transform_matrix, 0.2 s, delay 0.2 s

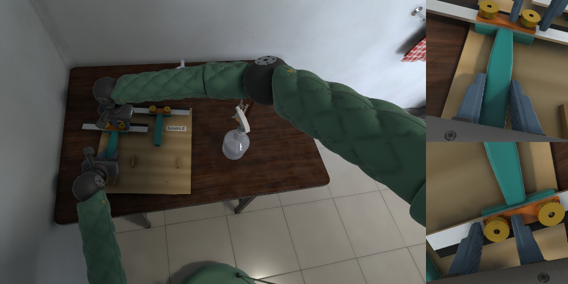R 873 7 50, 0 0 -100, 61 79 0, 34. L 795 91 29, 69 -43 -58, -53 -85 0, 28. Base. Camera 307 61 906, 34 -34 -88, -53 -84 12
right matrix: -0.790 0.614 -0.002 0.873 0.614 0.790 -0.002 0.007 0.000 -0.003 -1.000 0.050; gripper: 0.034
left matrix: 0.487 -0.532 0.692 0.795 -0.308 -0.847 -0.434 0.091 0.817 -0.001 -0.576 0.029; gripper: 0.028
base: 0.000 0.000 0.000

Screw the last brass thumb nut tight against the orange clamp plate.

right matrix: -0.999 -0.047 0.000 0.873 -0.047 0.999 -0.003 0.007 0.000 -0.003 -1.000 0.051; gripper: 0.000
left matrix: 0.485 -0.532 0.694 0.795 -0.306 -0.847 -0.436 0.092 0.819 -0.001 -0.573 0.029; gripper: 0.000
